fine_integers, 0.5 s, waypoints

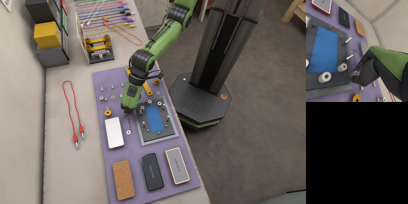R 672 -187 31, 4 -20 -98, 98 22 0, 4, tips 15 33 124, 16 60 126, 6 44 71, -10 41 62. Base. Camera 953 80 728, -44 -25 -86, -50 87 1
67150,-18734,3111,18633,23194,-1949,386,1480,3273,12394,1561,5951,12553,618,4366,7058,-993,4058,6197,0,0,0

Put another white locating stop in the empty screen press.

67059,-18745,4001,18640,23180,-1968,0,1512,3902,12243,1653,5304,12373,622,4376,6618,-992,4158,5857,3,0,5
